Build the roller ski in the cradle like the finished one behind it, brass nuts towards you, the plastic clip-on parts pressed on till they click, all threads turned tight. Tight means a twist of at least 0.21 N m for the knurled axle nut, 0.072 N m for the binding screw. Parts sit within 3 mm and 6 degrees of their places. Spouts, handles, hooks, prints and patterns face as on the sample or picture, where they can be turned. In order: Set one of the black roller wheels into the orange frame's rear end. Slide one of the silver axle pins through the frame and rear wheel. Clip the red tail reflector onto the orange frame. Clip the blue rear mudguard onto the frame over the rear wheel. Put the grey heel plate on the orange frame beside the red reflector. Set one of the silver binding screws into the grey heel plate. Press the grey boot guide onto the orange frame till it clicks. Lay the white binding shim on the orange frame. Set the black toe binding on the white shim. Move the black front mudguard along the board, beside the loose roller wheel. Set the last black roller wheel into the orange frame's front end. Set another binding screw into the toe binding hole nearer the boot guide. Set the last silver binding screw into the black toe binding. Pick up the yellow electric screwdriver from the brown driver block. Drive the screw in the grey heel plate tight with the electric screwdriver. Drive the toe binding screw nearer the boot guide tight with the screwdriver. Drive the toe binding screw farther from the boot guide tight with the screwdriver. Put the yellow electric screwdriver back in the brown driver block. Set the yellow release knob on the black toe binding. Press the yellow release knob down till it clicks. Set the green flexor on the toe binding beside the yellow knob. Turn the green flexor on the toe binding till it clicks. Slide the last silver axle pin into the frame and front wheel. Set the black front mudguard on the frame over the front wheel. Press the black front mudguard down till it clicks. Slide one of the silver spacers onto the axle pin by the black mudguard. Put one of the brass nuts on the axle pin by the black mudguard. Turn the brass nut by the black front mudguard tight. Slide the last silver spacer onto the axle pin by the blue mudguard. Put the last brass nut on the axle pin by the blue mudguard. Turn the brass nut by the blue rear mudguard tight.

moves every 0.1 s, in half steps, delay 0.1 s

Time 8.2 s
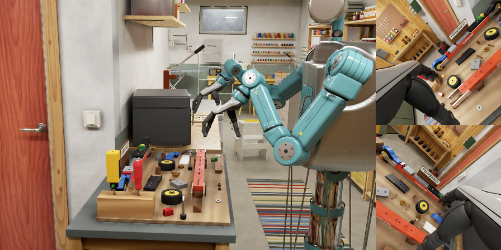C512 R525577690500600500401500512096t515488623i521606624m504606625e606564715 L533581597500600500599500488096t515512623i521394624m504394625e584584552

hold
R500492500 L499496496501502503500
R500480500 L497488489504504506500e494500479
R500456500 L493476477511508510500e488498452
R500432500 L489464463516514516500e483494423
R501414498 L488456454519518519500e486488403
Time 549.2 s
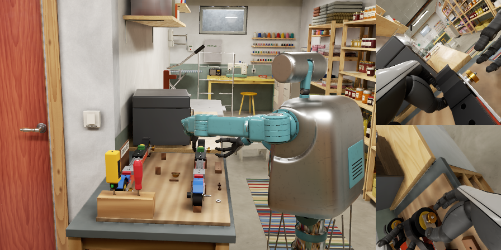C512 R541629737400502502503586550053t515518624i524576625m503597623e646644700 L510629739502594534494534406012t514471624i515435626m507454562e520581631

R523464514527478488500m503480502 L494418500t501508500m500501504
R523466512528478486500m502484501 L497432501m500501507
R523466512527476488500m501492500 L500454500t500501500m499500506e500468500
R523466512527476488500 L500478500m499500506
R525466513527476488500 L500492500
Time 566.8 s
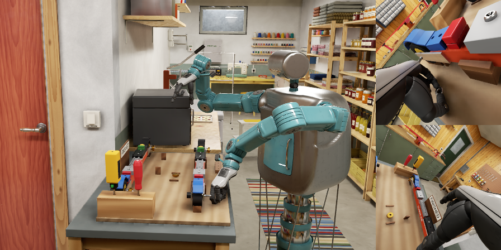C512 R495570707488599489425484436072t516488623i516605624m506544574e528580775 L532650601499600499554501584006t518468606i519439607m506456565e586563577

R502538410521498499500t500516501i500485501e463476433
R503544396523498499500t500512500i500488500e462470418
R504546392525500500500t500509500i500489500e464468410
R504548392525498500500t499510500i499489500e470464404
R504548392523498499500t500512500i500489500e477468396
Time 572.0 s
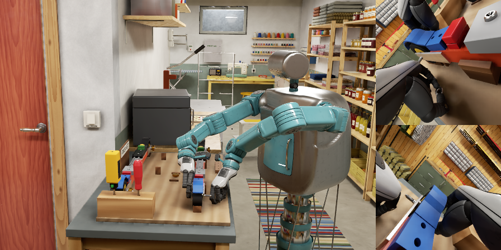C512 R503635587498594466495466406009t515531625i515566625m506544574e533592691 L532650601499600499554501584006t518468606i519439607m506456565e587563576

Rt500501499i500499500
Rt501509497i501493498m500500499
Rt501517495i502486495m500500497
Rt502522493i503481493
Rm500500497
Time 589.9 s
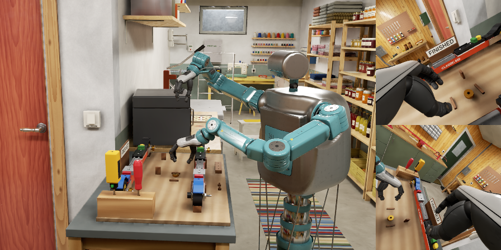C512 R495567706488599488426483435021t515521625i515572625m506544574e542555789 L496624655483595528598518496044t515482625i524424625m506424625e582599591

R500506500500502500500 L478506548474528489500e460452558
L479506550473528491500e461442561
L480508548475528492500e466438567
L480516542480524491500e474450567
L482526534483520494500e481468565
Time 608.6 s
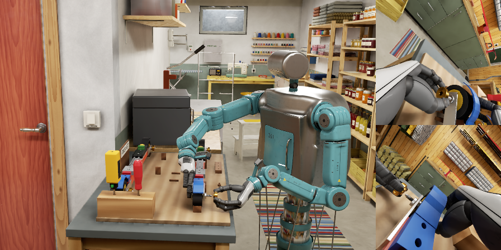C512 R503635587498594466495466406007t515532624i517562625m507545562e531586692 L529636585400500505504436576021t515472624i524436625m507437625e644647612

hold
hold
hold
L500500500
L497500501
L493500502
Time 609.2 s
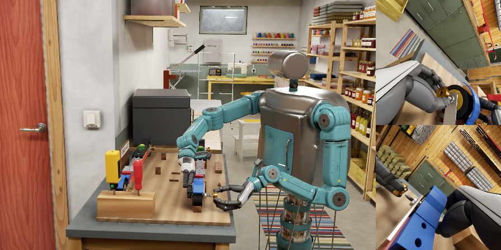C512 R503635587498594466495466406007t515532624i517562625m507545562e531586692 L529636585400500505504436576021t516472625i524436625m507437625e644647612

L489500501
L487500500
L489500501
L491500501
hold
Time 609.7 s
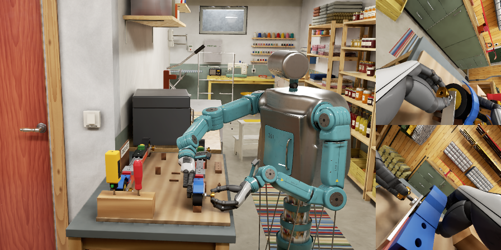C512 R503635587498594466495466406007t515532624i517562625m507545562e531586692 L526637586400500505504436576021t516472625i524436625m507437625e642647612

Rt504519494 L498500499
hold
Lt501487496
hold
hold
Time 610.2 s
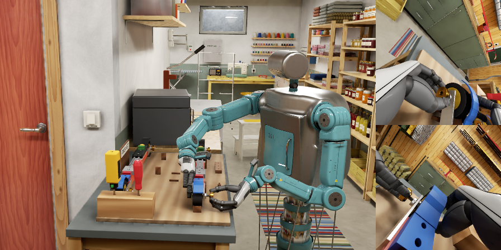C512 R503635587498594466495466406007t516532624i517562625m507545562e531586692 L526637586400500505504436576021t516472625i524436625m507437625e641647612

hold
hold
hold
L503498499
hold
hold
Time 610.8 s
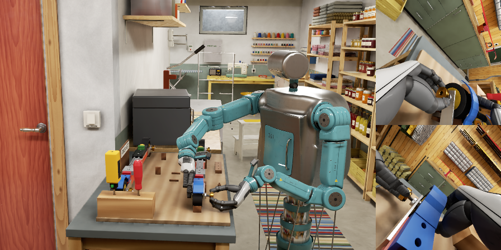C512 R503635587498594466495466406007t516532624i517562625m507545562e531586692 L526636586400500505504436576021t516472624i524436625m507437625e641647612

hold
L496500501
L492500499
L491498501
L491498501498500499500
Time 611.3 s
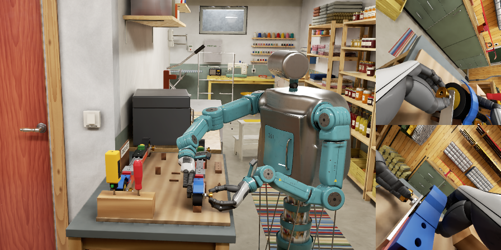C512 R503635587498594466495466406007t516532624i517562625m507545562e531586692 L525637586400500505504436577021t516472624i524436625m507437625e640647612

L496500501494500500500
L498500499487500500500
L500500500479500501500
L500500500468500502500
L500500500461500502500t500486497m499505499e511502504
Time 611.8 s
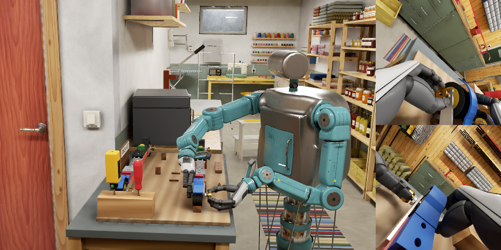C512 R503635587498594466495466406007t516532624i517562625m507545562e531586692 L524637586400500505504445584021t516472624i524436625m507437625e640647613

L498500499461500504500
L498500499461500502500
L500500500463500503500
L500498500472500501500
L498500499483500501500t500490498i499506499m500503499
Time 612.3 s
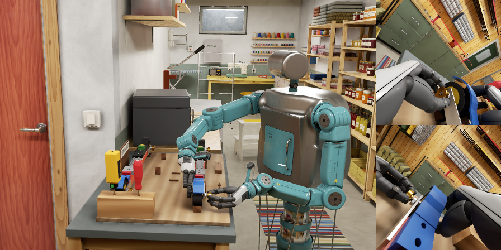C512 R503635587498594466495466406007t516532624i517562625m507545562e530586692 L524637586400500505505477597020t516472625i524436625m506437625e642647616

L498500499491500501500t500497499i500502499m500501499
Lt500501500i500499500m500499500
Lt500501500
Lt500501500i500498500m500498500
Lt500502500i500497500m500497500
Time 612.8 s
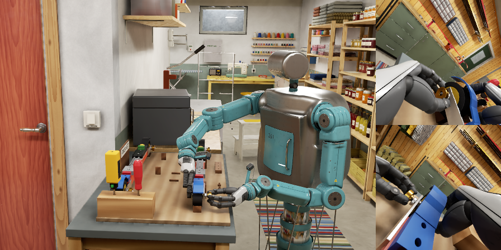C512 R503635587498594466495466406007t516532624i517562625m507545562e530586692 L524636586400500505505483598024t516474625i524435625m506436625e642648617

Lt500505500i500494500m500492500
Lt500506499m500492500
Lt500504499i500496500
Lt500501499
Lt500499500
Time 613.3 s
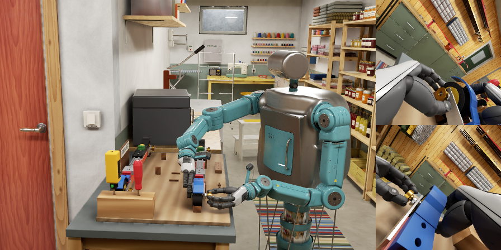C512 R503635587498594466495466406007t516532624i517562625m507545562e530586692 L524636586400500505505483598037t515479624i524428625m506427625e642648617

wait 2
Lm501500500
L501500498
L501500492
Rt505520493i502481493 L501502485
L500510487
L499518489e501498490
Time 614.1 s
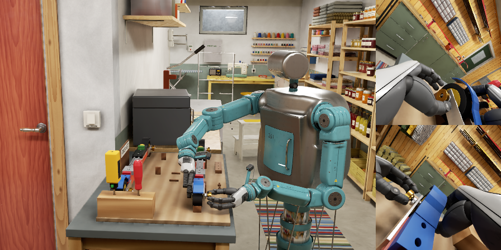C512 R503635587498594466495466406007t516532624i516562625m507545562e530586692 L524637584400500505505483598037t516480624i524428625m507427625e642647616

L500520487t499498500e502498488
L501516479e502498488
L500508475t499495499e498498487
L499502470t500493499e497498482
L499492472498500499500t502491499e497496478
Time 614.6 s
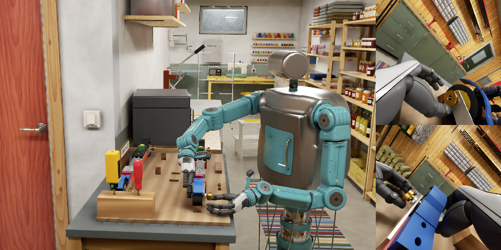C512 R503635588498594466495466406007t517532624i516562625m507545562e531586692 L523641580400500505505483598041t512484625i524428625m507427625e642647614

L499484477e497496476
L501478484500500500500t506492500e499496479
L501474492t508495500
L499472504t509498500
L499476515t508502501
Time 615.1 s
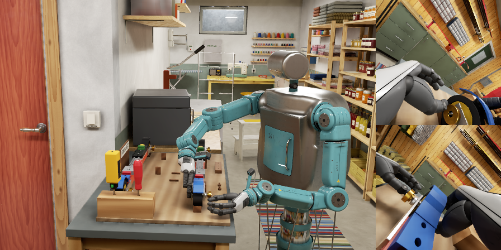C512 R503635587498594466495466406007t516532624i516562625m507545562e530586692 L523637575400500505505483598029t513472623i524428625m507427625e642646608

L499482523t505505501
L500490527t503508502
L500498532t500510502
L501506530t498511501
L501516523t495510501
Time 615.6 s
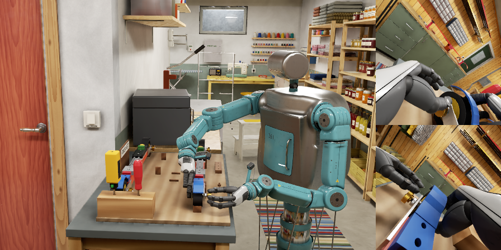C512 R503635587498594466495466406007t516532624i516562625m507545562e530586692 L523634581400500505505483598032t522474624i524428625m507427625e642647610

L501522517t494508500
L501526509t493505500
L500526500t493502500e503500503
L499520489t496499500e502498494
L500516481t497497500
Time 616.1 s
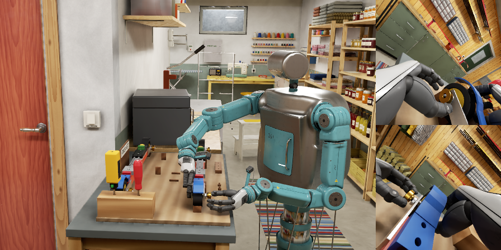C512 R503635588498594466495466406007t516532624i516562625m507545562e530586692 L523639583400500505505483598042t514484625i524428625m507427625e642647614

L501510477t499496500
Rt503519493 L500502475t500495500
L500494473t502493499
L499488477t504491499
L501480485t506491499
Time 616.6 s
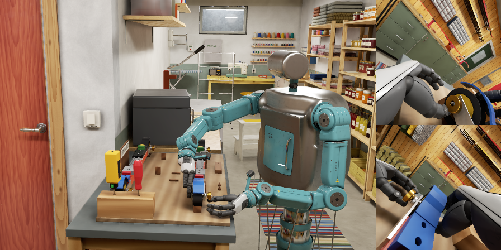C512 R503635587498594466495466406007t516532624i516562625m507545562e530586692 L523640577400501506505483598041t509484624i524428625m507427625e642647611

L501474492t508492500
L501472503t509495500
L500474513t510499501
L499482523t508504501
L499488529t506507502
